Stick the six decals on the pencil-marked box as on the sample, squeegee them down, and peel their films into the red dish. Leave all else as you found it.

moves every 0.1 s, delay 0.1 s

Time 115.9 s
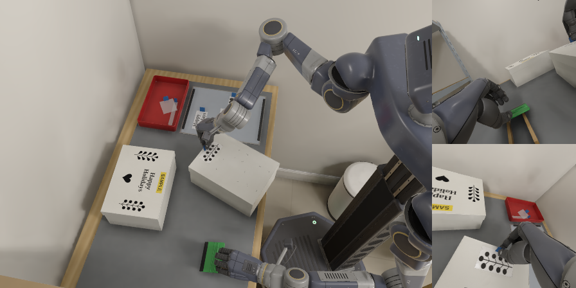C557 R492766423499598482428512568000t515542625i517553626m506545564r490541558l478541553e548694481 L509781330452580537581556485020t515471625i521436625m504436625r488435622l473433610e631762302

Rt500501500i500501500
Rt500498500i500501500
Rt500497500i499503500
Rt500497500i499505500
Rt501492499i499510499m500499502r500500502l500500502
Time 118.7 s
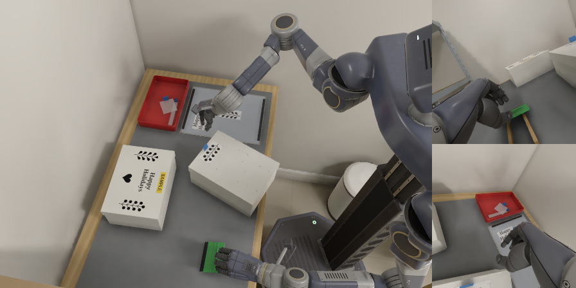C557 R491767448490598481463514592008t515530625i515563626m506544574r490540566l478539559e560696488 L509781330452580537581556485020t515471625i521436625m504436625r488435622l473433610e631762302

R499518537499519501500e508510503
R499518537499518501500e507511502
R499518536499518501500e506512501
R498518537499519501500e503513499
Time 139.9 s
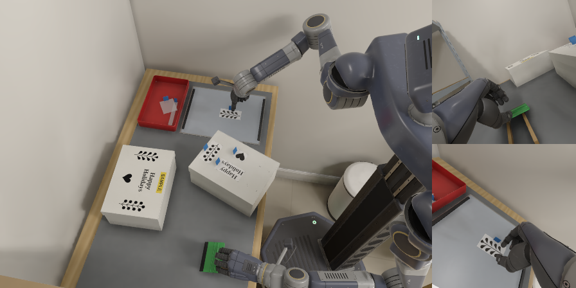C557 R519784484486598485519518596008t515530624i515563626m506544574r490540567l479539560e588702494 L509781330452580537581556485020t515471625i521436625m504436625r488435622l473433610e631763302

R500510518500509500500e498506499
R500505508
R501501502
hold
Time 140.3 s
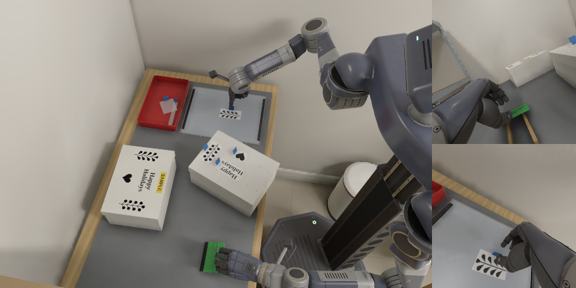C557 R519788491485598486530518594008t515530624i515563626m506544574r490540567l479539560e588704494 L509781330452580537581556485020t515471625i521436625m504436625r488435622l473433610e631763302

hold
hold
hold
R501505497t501504499i501496499r500500499
R501511495501501500500t501508498i501492498m500500497r500500497l500500498
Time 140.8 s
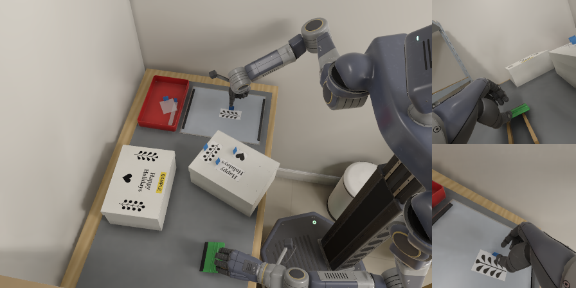C557 R519789491485598486530518594007t515531624i515563625m506544574r490540566l479539560e587705494 L509781330452580537581556485020t515471625i521436625m504436625r488435622l473433610e631763302

R501513494t500503499i500497499m500499500r500500499l500500499
R501511495t500504499i500496499m500500498r500500498l500500498
R501506498t500503499i500498499m500500497r500500497l500500497
Rm500500497
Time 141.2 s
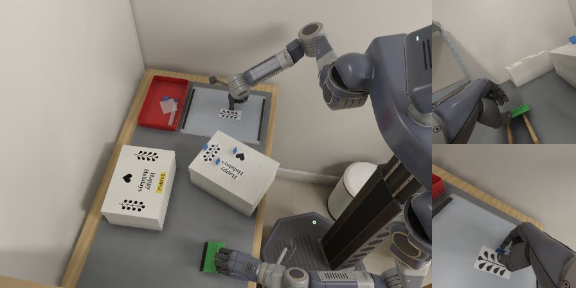C557 R519794490485598487531517594000t515537623i516557624m506544572r490540564l479539557e586708493 L509781330452580537581556485020t515471625i521436625m504436625r488435622l473433610e631763302

Rt500496502i499505502m500500502r500500502l500500502
R501499499t499498502i499502502m500500504
Rt500500502i500501502
Rt500504500i501496500
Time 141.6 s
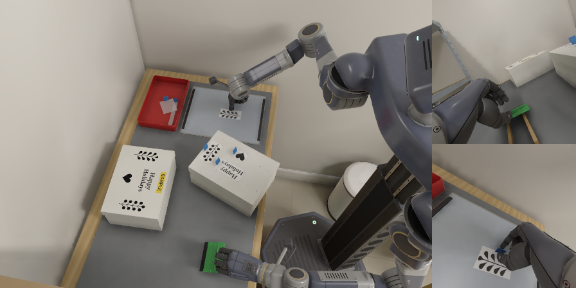C557 R519794490485598487531517594001t515535624i516559626m506544574r490540565l479539559e586708493 L509781330452580537581556485020t515471625i521436625m504436625r488435622l473433610e631763302

Rt500505500i501495500
Rt500505500i500495500
Rt500504500i500495500
Rt500501499i500498499
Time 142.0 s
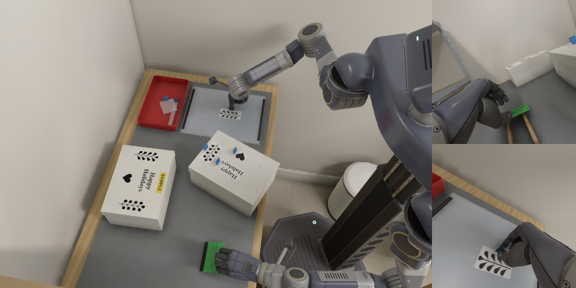C557 R519794489485598487531517594000t515540625i516554626m506544574r490540566l479539559e586708493 L509781330452580537581556485020t515471625i521436625m504436625r488435622l473433610e631763302

Rt500505497i501494497m500500498r500500499l500500499
Rt500506497i501494497m500500497r500500497l501500497
Rt501511497i501494498m500500497
Rm500500497r500500497
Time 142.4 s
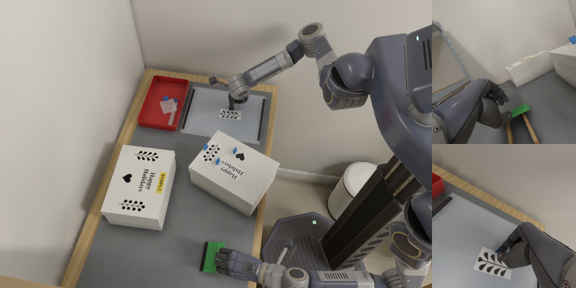C557 R519794490485598487531517594000t515539624i517550625m506544572r491540563l479539557e586708493 L509781330452580537581556485020t515471625i521436625m504436625r488435622l473433610e631763302

Rt501511498m500500497r500500497l500500498
R502495499m500500497l500500498
R502490499m500500497r499500497l500500498
R501482499e501490502
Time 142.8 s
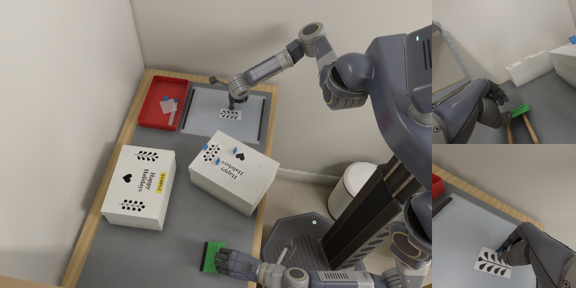C557 R519793489485598487531517594000t515540625i517551625m506544568r491540561l479539555e586708493 L509781330452580537581556485020t515471625i521436625m504436625r488435622l473433610e631763302

R501475496500498501500m500500497r500501498l500501498e503485503
R503468484500494501500e505480504
R506465471500489500500
R507465463500486500500t502510497m500501499r499501499l500501499
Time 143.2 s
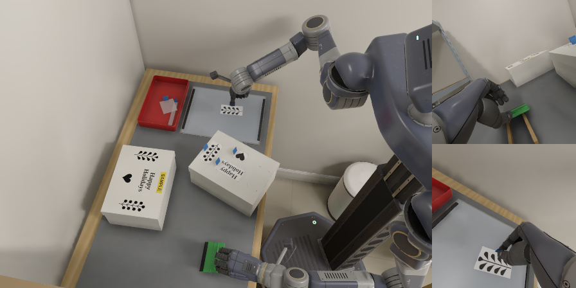C557 R520779483485598486522517596000t515540625i517551625m506544565r491541558l479540553e588700495 L509781330452580537581556485020t515471625i521436625m504436625r488435622l473433610e631762302

R507467460500484500500
R507468460500484499500e495483501
R507469459499484499500e491482500
R507471458499483500500e489483498
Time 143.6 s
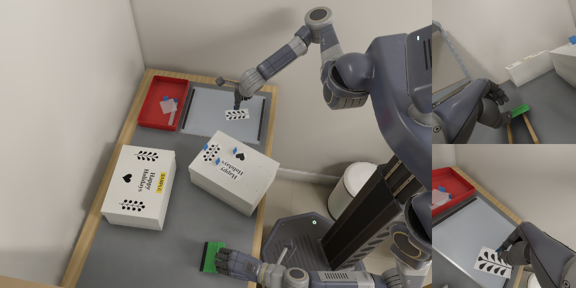C557 R522765465490598483498517598000t515540625i517551625m506545565r490542558l478541552e586692495 L509781330452580537581556485020t515471625i521436625m504436625r488435622l473433610e631762302

R508474456500483500500e484486498
R508478455500482500500
R508483454500482500500
R508489454500482500500e469497494
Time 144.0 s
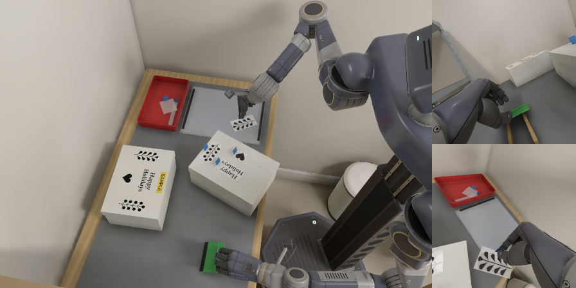C557 R526755446495598481472517594000t515540625i517551625m506545565r490542558l478541552e578688494 L509781330452580537581556485020t515471625i521436625m504436625r488435622l473433610e631762302

R508494453499482500500e464501490
R508499453499482500500e459505485
R508503453500482500500e454509481
R508506454500482500500e452508476
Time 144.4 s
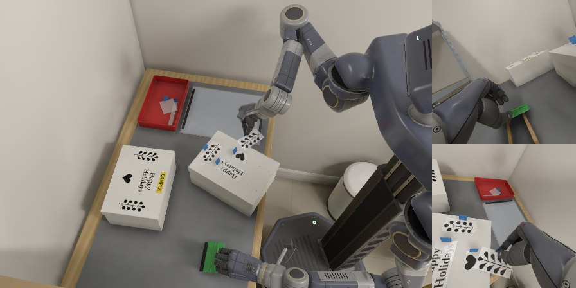C557 R529755425500598480447517583000t515540625i517551625m506545565r490542558l478541552e559690487 L509781330452580537581556485020t515471625i521436625m504436625r488435622l473433610e631763302

R508508454499482500500
R507509456500483500500
R506510460500486500500
R502510470500491500500e473510473
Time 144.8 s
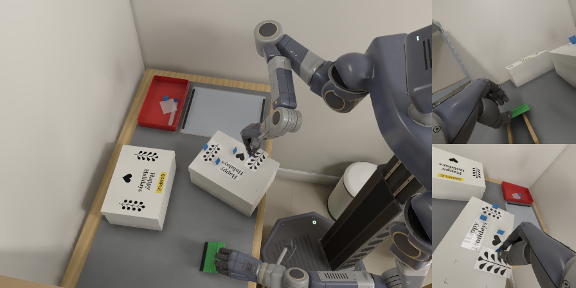C557 R531759406505598481428517567000t515540625i517551625m506545565r490542558l478541552e540695473 L509781330452580537581556485020t515471625i521436625m504436625r488435622l473433610e631762302

R500510482500496500500e484507483
R500507492e493504492
hold
hold
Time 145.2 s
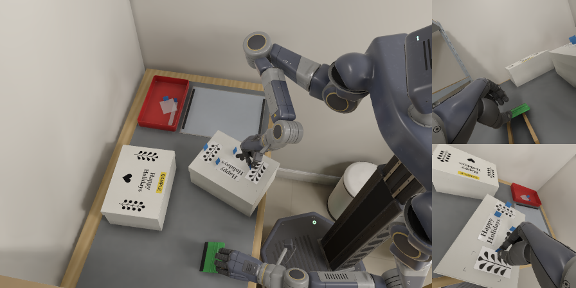C557 R531762401506598481426517565000t515540625i517551625m506545565r490542558l478541552e535697468 L509781330452580537581556485020t515471625i521436625m504436625r488435622l473433610e631762302

hold
R501500496500501500500
R501501491501503500500
R501503489
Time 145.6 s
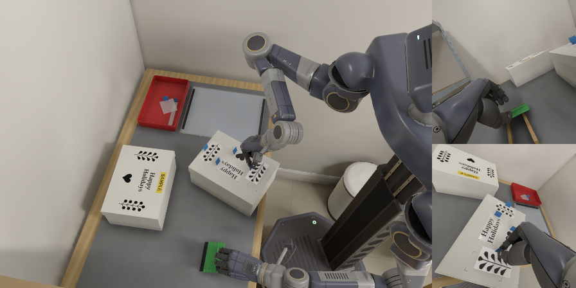C557 R531762400506598482427517566000t515540625i517551625m506545565r490542558l478541552e534699465 L509781330452580537581556485020t515471625i521436625m504436625r488435622l473433610e631762302

R501504490
R501505494
R502506497
R502507499t502511496r500501499
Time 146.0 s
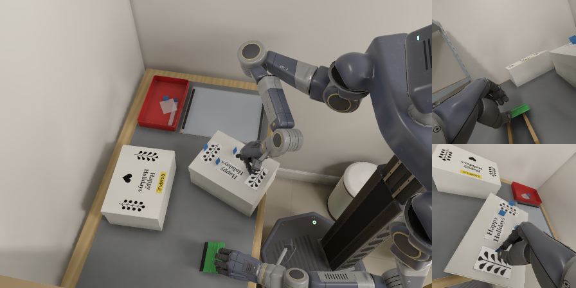C557 R531765397506598482428517567000t515540625i517551626m506545565r490542558l478541552e531701462 L509781330452580537581556485020t515471625i521436625m504436625r488435622l473433610e631762301

R502506500
R502503500
hold
hold
R501501500 Le499503505
